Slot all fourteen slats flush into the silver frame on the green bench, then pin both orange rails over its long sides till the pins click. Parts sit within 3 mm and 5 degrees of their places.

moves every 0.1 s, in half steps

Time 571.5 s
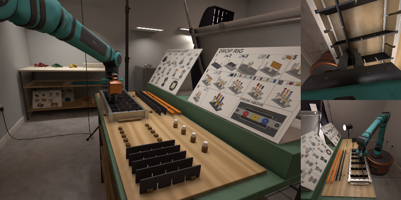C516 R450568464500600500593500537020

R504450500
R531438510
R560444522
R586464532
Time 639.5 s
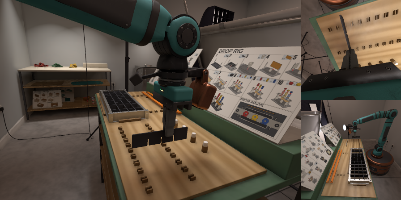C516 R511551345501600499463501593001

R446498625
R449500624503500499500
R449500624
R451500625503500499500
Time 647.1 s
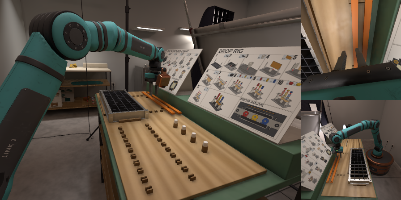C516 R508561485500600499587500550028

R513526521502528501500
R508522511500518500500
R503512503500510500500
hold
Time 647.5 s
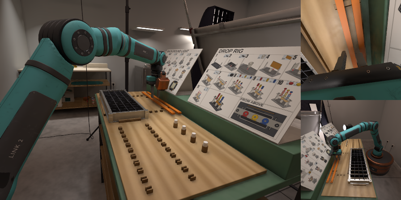C516 R510565488500600500593500538028

hold
hold
E501499
E501482
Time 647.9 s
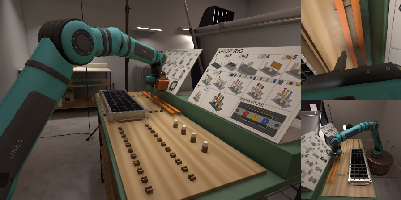C516 R509566488500600500593500537028

E500453
E500418
E500390
E500375
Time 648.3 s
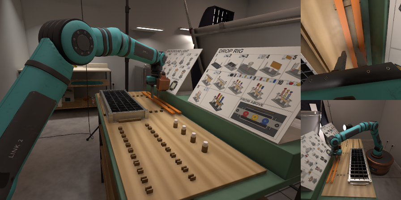C516 R509566488500600500593500537028

E500378
E500399
E500434
hold
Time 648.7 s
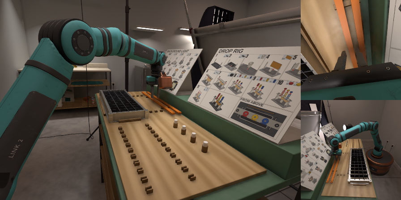C516 R509566488500600500593500537028

hold
hold
hold
hold
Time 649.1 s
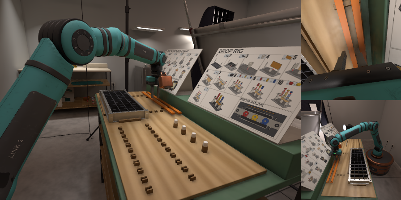C516 R509566488500600500593500537028

hold
R499508497
R499520497
R500528496
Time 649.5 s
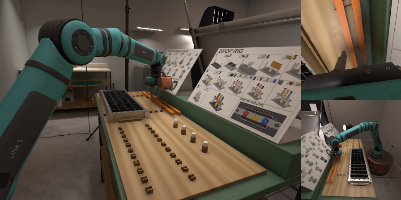C516 R509567488500600500593500537028

R500524496
R499514497
R499504497
hold
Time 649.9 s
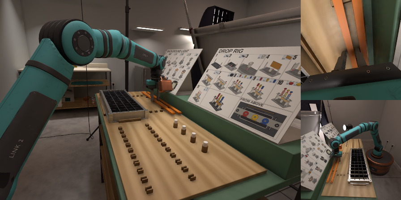C516 R509571488500600500593500537028

R499496497501498498471
hold
hold
hold
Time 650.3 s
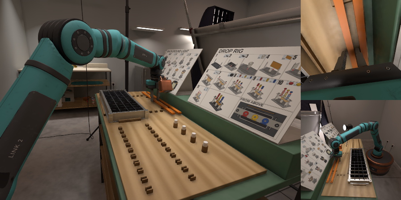C516 R509571488501600500593500537028

hold
hold
hold
hold
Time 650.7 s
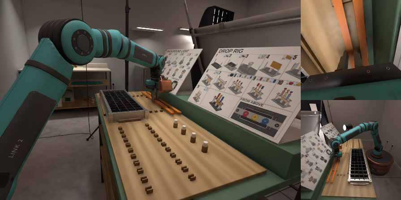C516 R509571488501600500593499537017

hold
hold
R499474497
R495450496
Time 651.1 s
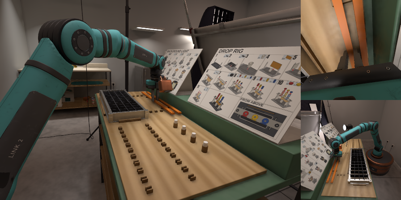C516 R509570488501600500593500537017

R478424489
R458418481
R430434470
R412458462
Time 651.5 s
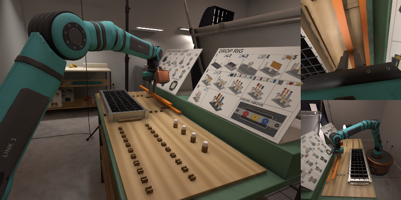C516 R503558485501600500593499537017

R401480458
R399492457
R408504461499502502500
R421510466
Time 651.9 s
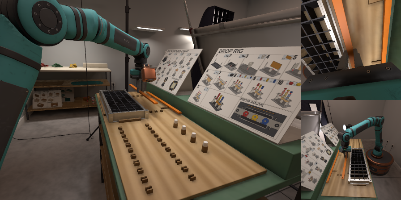C516 R485556478501600500593499537017

R445518476
R465518484
R484514492
R493504495
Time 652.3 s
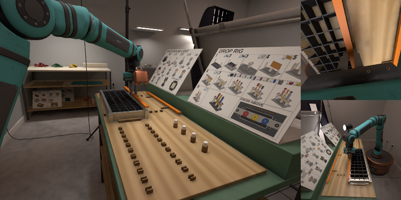C516 R477560475500600500593500536017

hold
hold
hold
R501500498501498498500
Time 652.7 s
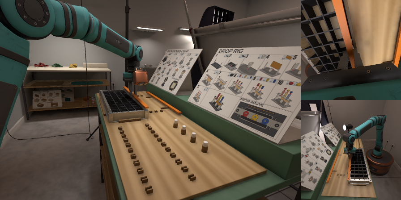C516 R477560475500600500593500537017

R499504497
R499508497
R499508497501500498500
R501508498
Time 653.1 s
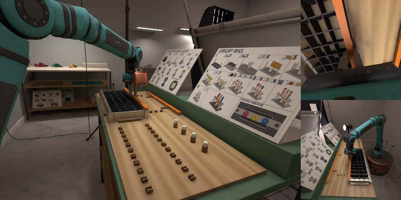C516 R477562475501600500593499537017

R501506498
hold
hold
R499498497
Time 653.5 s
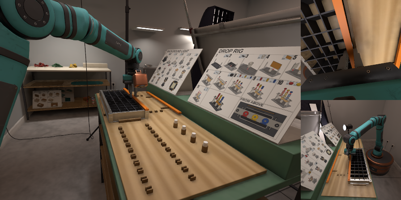C516 R477563475501600500593499537017

hold
hold
R499498497500500500512
hold
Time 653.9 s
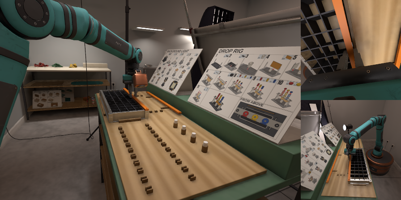C516 R477563475501600500593499537019

hold
hold
hold
hold
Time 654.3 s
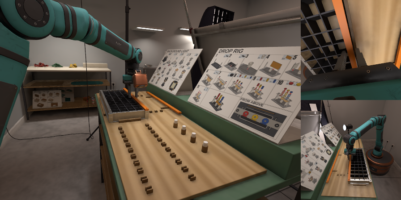C516 R477563475501600500593499537029

R508474501
R521454506501500498500
R555452518501500496500
R587468531503500493500
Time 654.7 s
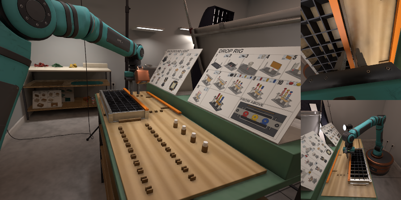C516 R479558476502600500593498537029

R608486541503500493500
R613494545504500491500
R616502545506502491500
R612510543506500491500
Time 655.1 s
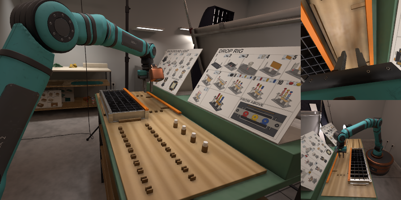C516 R501556485507600502593492537029

R600524536504500491500
R581536530504500491500
R551542518
R527538509
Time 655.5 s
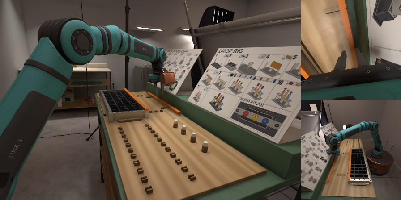C516 R517562491512599504592488537029

R508522501501500496500
hold
hold
hold
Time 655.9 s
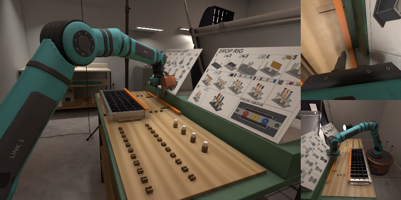C516 R518566491513599505592486537029

hold
R499510497
R499520497
R499528497
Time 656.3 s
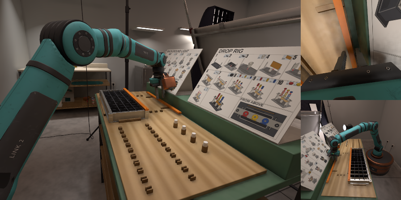C516 R518567491513599505592486537029

R499524497
R499514497
hold
R499496497502500501500
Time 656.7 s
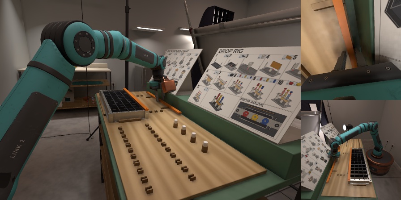C516 R518571491513599505592486537029

R499496497502500501471
hold
hold
hold
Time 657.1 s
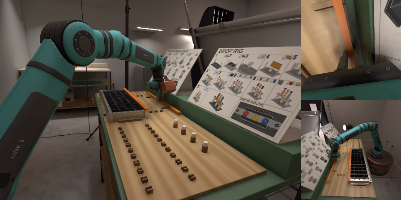C516 R518571491513599506592486537017

hold
hold
R499472497
R495446496
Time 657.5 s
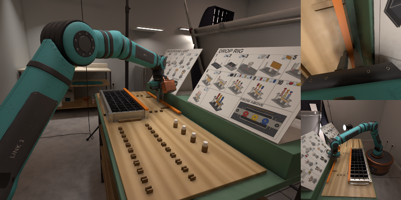C516 R518570491513599505592486537017

R473420487
R447418477
R417434465499500502500
R399458457
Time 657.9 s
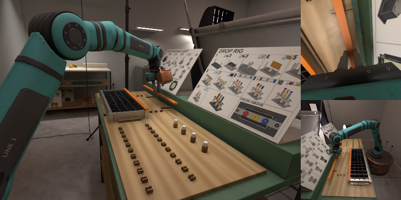C516 R510557488513599505592486537017

R389482454
R387492453499500502500
R387496453499500504500
R387496453
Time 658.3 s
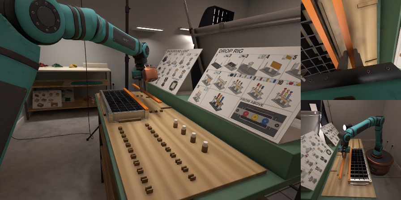C516 R489555480512599505592487537017

R385496453
R385496453499500502500
R385496453499500504500
R387496453
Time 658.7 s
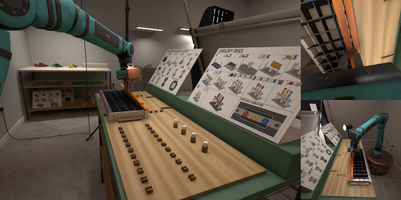C516 R469555472511599504592488536017

R387498453
R388500452
R397506455499500504500
R411510463
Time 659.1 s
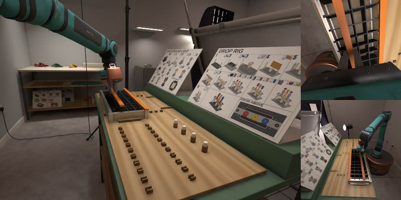C516 R448556464510599504593489536017

R436516473
R460520482
R480512490
R493504495
